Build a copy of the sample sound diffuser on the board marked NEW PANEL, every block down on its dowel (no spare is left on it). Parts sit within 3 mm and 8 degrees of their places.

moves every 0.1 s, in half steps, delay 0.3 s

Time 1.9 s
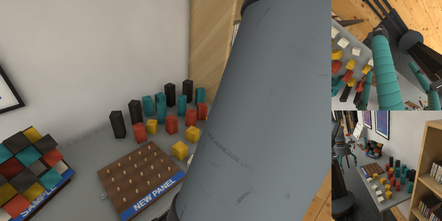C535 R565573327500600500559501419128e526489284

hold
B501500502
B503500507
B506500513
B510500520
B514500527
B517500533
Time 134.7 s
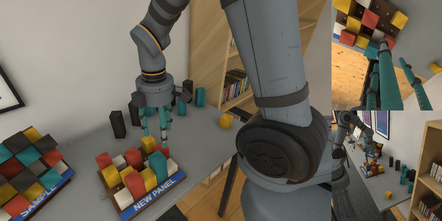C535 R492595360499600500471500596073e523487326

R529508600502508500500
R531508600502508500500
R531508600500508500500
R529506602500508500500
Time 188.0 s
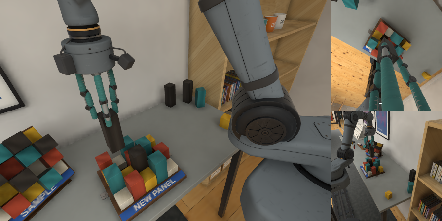C535 R456568347495600499457499590051e514487328

R498510500
R500514500
R502520500
R500526500
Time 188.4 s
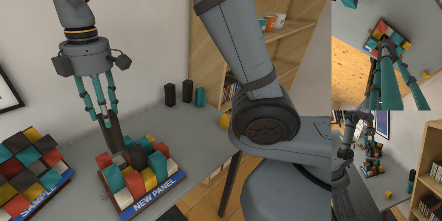C535 R455570347498600499457500590051e511488329

R498530498
R498528498
R500526498
R502526498
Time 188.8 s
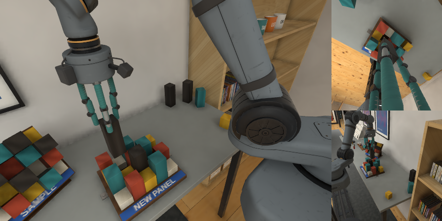C535 R455576347498600499457500590051e510489329

R504528498
R504528498
R502524498
R500526502
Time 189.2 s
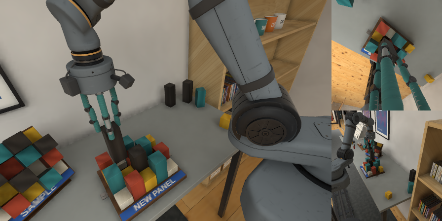C535 R455582346498600499457500590052e509489329

R500530506
R498528506
R500524502
R502526498
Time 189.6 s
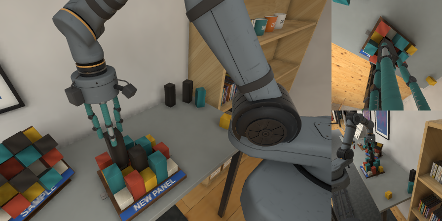C535 R455588347498600499457500590051e507491330

R502530494
R502528496
R500524500
R500520500
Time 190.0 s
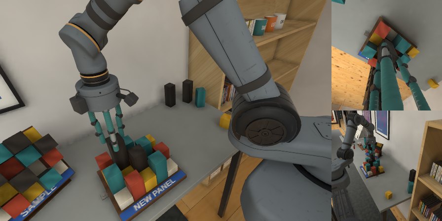C535 R455594346498600499457500590052e505492330

R500518500
R500518500
R500520500
R500520502
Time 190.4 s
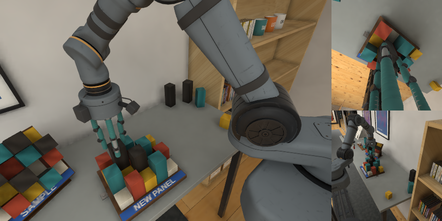C535 R455599346498600499457500590052e503494331

R500520500
hold
R500504498
hold
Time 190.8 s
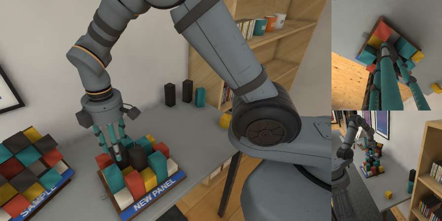C535 R455604347498600500457499590052e501495331

hold
R500504500498500500520
hold
hold
hold
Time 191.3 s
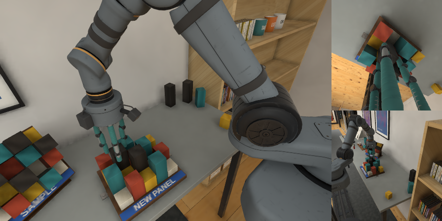C535 R455604347497600500457499590052e501495331

hold
hold
hold
hold
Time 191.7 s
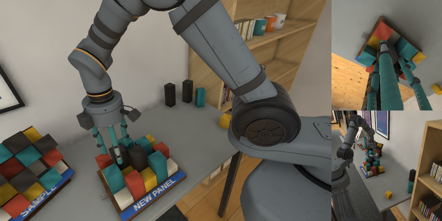C535 R455604347497600499457500590072e501495332

R500490500
R502478502
R504462506
R507452514500502500500
R516452529e526484502
